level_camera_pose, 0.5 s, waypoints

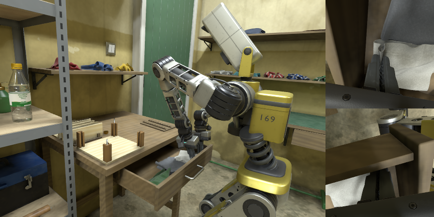R 240 460 971, 5 98 -21, 81 -16 -56, 2. L 183 451 901, 35 92 16, -76 18 63, 4. Base. Camera 1182, 1 22 98, 100 -6 0
R560615493505598479581484444002 L546613475535592516424518563004 B500500500

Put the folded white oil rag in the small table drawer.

R561616493506598480581484444005 L546613475535592516425517564000 B501500500
